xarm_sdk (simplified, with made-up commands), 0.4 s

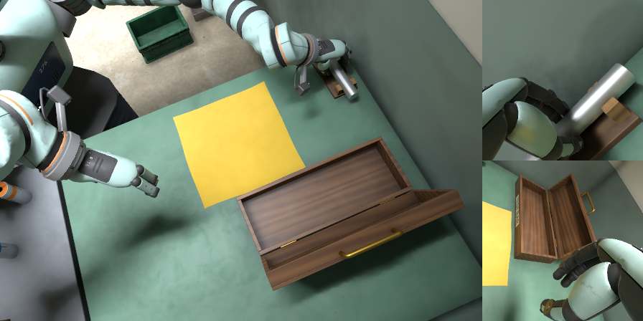R 551 -160 210, 0 0 -100, 100 0 0, 26, tips 12 20 104, 18 58 105, 3 59 105. L 802 254 29, 19 18 -96, -71 -65 -26, 18, tips 13 -24 104, 19 -55 105, 5 -55 105. Base. Camera 796 -227 700, -19 28 -94, 95 31 -10
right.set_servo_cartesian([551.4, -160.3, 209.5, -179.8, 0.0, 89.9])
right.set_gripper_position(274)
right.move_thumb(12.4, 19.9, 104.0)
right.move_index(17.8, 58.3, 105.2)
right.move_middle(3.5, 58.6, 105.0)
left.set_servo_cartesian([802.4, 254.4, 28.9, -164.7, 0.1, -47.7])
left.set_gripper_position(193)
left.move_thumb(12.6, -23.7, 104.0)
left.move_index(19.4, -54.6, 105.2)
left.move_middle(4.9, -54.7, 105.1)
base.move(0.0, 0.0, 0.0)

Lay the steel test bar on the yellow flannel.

right.set_servo_cartesian([551.4, -160.3, 209.5, -179.9, 0.0, 89.9])
right.set_gripper_position(278)
right.move_thumb(12.5, 19.6, 104.1)
right.move_index(17.7, 58.4, 105.0)
right.move_middle(3.5, 58.8, 105.0)
left.set_servo_cartesian([802.2, 254.5, 63.8, -164.7, 0.1, -47.7])
left.set_gripper_position(36)
left.move_thumb(14.8, -45.3, 96.4)
left.move_index(18.0, -43.0, 101.7)
left.move_middle(4.4, -43.3, 100.5)
